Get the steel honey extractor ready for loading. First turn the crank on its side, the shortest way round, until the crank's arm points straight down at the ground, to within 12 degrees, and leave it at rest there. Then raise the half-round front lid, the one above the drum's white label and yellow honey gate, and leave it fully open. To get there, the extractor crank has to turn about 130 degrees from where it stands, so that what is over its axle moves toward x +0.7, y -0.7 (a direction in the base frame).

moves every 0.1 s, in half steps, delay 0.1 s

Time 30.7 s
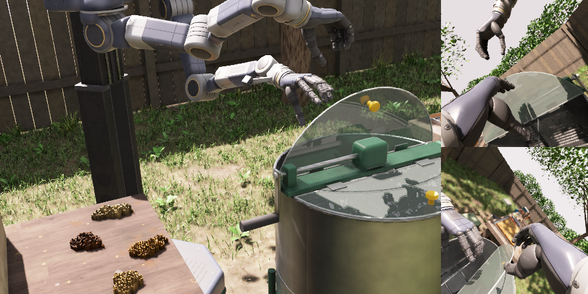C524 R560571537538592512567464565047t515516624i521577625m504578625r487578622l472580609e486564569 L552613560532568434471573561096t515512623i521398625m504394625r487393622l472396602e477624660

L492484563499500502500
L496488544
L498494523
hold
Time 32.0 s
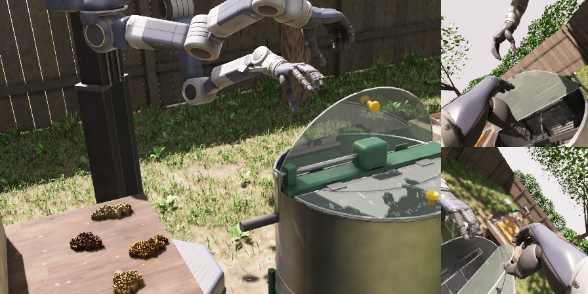C524 R560571537538592511567464565047t515516624i521577625m504578625r487578622l472580609e486564568 L550610574532568434470573561096t515512623i521398625m504394625r487393622l472396602e474629667

done
